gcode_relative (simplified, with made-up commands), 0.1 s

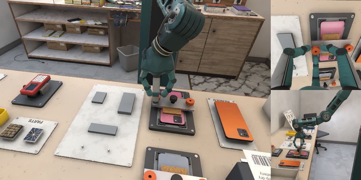R 454 167 858, 3 9 -100, 26 96 9, 35, tips 0 -26 153, 22 13 152, -23 13 153. Base. Camera 891 276 1208, -74 -31 -60, -41 91 3

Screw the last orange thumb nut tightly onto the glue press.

G91 G1 X0.4 Y0.3 Z-0.8 A-0.1 B-0.1 C12.5 S34.6
